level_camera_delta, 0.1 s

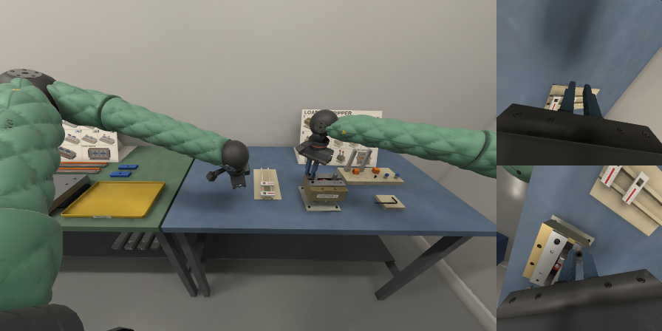R 250 416 530, 0 100 0, -68 0 74, 13. L -41 431 501, 0 87 50, -19 -49 85, 15. Base. Camera 545, 0 58 81, 100 0 0

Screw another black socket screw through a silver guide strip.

R500499500500446500500 L500500500500500500500 B500500500
